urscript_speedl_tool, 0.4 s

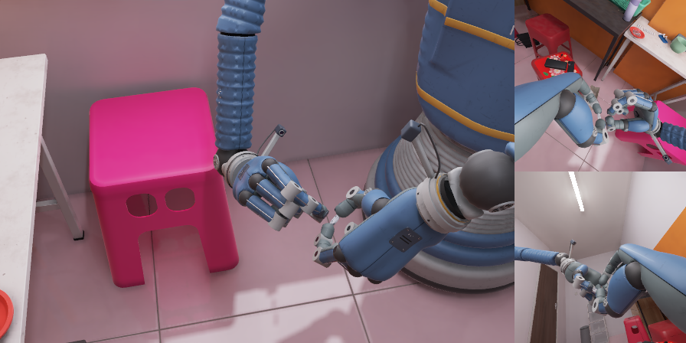R 110 823 597, 74 7 -67, -33 -82 -46, 2, tips 30 55 176, 32 95 178, 11 70 119, -18 65 106. L 131 827 587, -31 66 69, 56 -46 69, 7, tips 30 -50 176, 33 -95 179, 11 -71 108, -18 -66 97. Camera 1573, -1 76 65, 100 1 0

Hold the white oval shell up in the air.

speedl(in_tool([-0.017, 0.176, -0.014, -0.50, 0.29, 0.13]), a=5) # right
rq_move(254) # right
set_thumb([0.000, 0.000, 0.000]) # right
set_index([0.000, 0.000, 0.000]) # right
set_middle([0.001, 0.000, 0.004]) # right
set_ring([0.000, 0.000, 0.005]) # right
speedl(in_tool([0.145, -0.034, -0.112, 0.07, 0.61, -0.26]), a=5) # left
rq_move(250) # left
set_thumb([0.000, 0.000, 0.000]) # left
set_index([0.000, 0.000, 0.000]) # left
set_middle([0.000, 0.000, 0.000]) # left
set_ring([0.000, 0.000, 0.000]) # left
